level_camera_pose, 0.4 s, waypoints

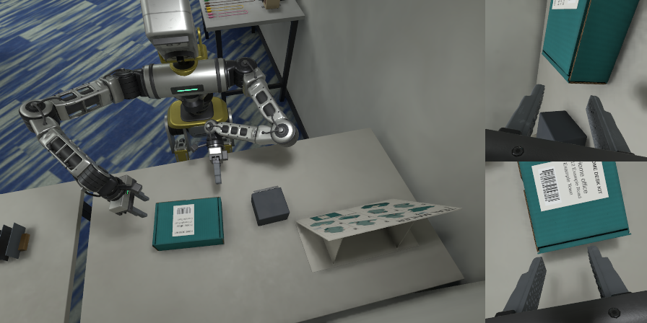R -337 815 337, 35 94 -1, 11 -5 -99, 50. L -96 873 466, 10 41 -91, -4 91 41, 50. Base. Camera 979, 0 84 53, 100 0 0
R416704334535594499511495401050 L476718366510541409496591541050 B500500500

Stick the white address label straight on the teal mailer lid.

done
